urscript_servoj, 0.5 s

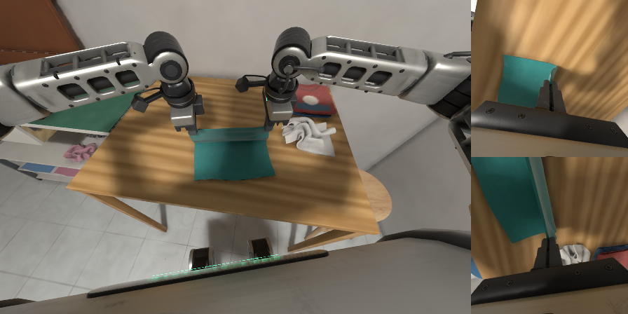R joints 82 43 -83 112 -104 91 -17, 438 -155 114, 16 -2 -99, 98 -8 16, 3. L joints 84 27 -86 102 75 -90 -15, 454 67 113, 17 0 -99, 99 1 17, 3. Torso joints 342. Base. Head -8 55. Camera 111 -10 444, 57 -8 -82, -14 -99 0
servoj([1.4260, 0.7507, -1.4502, 1.9509, -1.8176, 1.5856, -0.3054]) # right
rq_move(249) # right
servoj([1.4649, 0.4657, -1.4982, 1.7742, 1.3171, -1.5732, -0.2622]) # left
rq_move(247) # left
set_torso([0.342])
set_base([0.000, 0.000, 0.0000])
set_head([-0.1410, 0.9606])

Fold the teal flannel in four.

servoj([1.4214, 0.7576, -1.4528, 1.9694, -1.8277, 1.5821, -0.2931]) # right
rq_move(255) # right
servoj([1.4621, 0.4701, -1.5016, 1.7934, 1.3056, -1.5717, -0.2459]) # left
set_base([0.000, 0.000, 0.0004])
